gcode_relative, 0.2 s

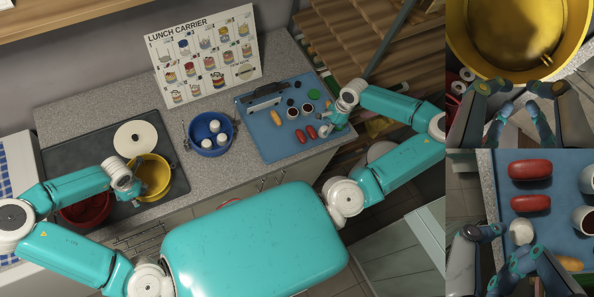R 334 -473 68, 3 10 -99, 67 -74 -6, 49, tips 0 -31 123, -17 0 78, 0 32 123, 11 0 102. L 339 261 83, 1 -1 -100, 3 -100 1, 28, tips 0 21 123, 21 0 122, 0 -21 123, -20 0 123. Base. Camera -93 126 1156, 40 -17 -90, -38 -93 0

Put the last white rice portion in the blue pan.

T1 G91 G1 X2.7 Y-0.7 Z-12.4 A0.0 B0.0 C0.0 S49.6
T2 G91 G1 X0.0 Y0.0 Z0.0 A0.0 B0.0 C0.0 S28.2
